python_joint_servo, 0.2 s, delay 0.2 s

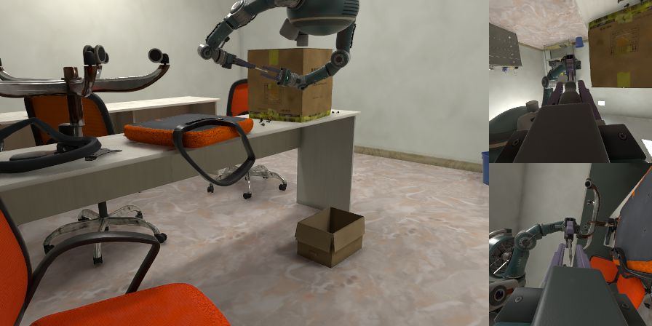R joints 2 8 -23 67 130 -68 -35, 290 50 1036, 24 93 27, 7 27 -96, 23. L joints 83 -2 139 64 -89 -115 14, 307 114 1059, -25 -93 -28, 97 -26 0, 30. Torso joints 705. Camera -1031 1351 1075, 72 -64 -25, -67 -74 -1
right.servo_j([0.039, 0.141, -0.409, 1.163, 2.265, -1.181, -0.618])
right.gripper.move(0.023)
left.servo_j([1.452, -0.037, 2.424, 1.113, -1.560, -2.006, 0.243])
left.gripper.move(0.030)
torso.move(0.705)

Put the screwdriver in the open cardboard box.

right.gripper.move(0.000)
left.servo_j([1.453, -0.038, 2.423, 1.114, -1.560, -2.005, 0.243])
left.gripper.move(0.000)
